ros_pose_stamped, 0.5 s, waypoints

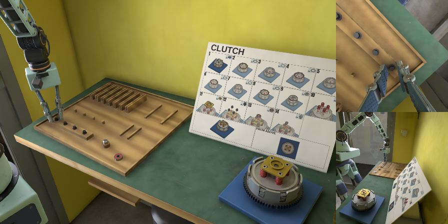R 353 381 43, -1 0 -100, -93 36 1, 22. Base. Camera 8 -545 610, 59 60 -54, 69 -72 -6
pose: {position: {x: 0.3535, y: 0.3806, z: 0.0433}, orientation: {x: 0.564, y: -0.826, z: -0.003, w: 0.001}}
gripper: {position: 0.0223}
base: {forward: 0.0000, left: 0.0000, turn_left: 0.000}

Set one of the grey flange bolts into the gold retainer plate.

pose: {position: {x: 0.3534, y: 0.3806, z: 0.0432}, orientation: {x: 0.564, y: -0.826, z: -0.003, w: 0.000}}
gripper: {position: 0.0000}
base: {forward: -0.0001, left: 0.0001, turn_left: 0.000}
